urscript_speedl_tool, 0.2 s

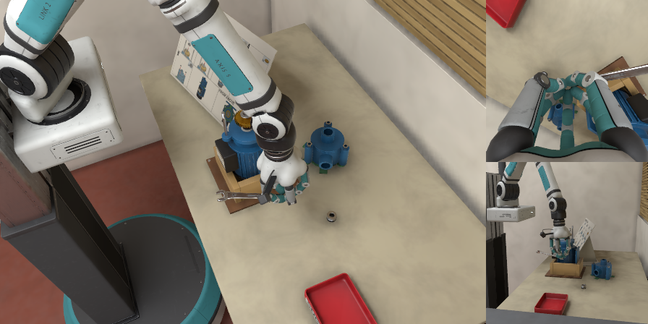R 33 817 549, 10 100 -1, -24 3 97, 8, tips 0 -12 144, 13 -9 144, 7 12 144, -5 9 144, -11 -2 144. Base. Camera 973, -6 78 62, 100 8 0

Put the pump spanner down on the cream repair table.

speedl(in_tool([0.060, -0.152, 0.222, 0.01, 0.02, 0.53]), a=5)
rq_move(255)
set_thumb([0.000, 0.000, 0.000])
set_index([0.000, 0.000, 0.000])
set_middle([0.000, 0.000, 0.000])
set_ring([0.000, 0.000, 0.000])
set_little([0.000, 0.000, 0.000])
set_base([0.000, 0.000, 0.00])
